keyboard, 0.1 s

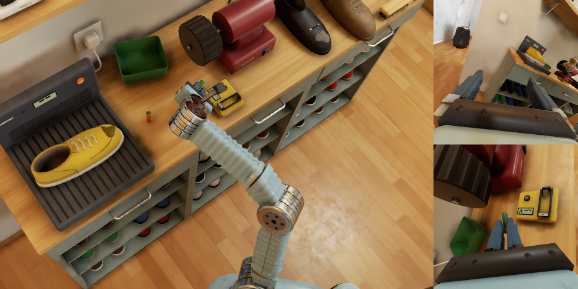R 54 1203 721, 13 63 77, 77 42 -48, 12. L -244 1244 -143, -47 7 88, 83 -32 46, 94. Camera 2169, 8 91 42, 100 -9 0

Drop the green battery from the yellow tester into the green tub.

R> a14 r3 w5 i2 q3 l1 x4
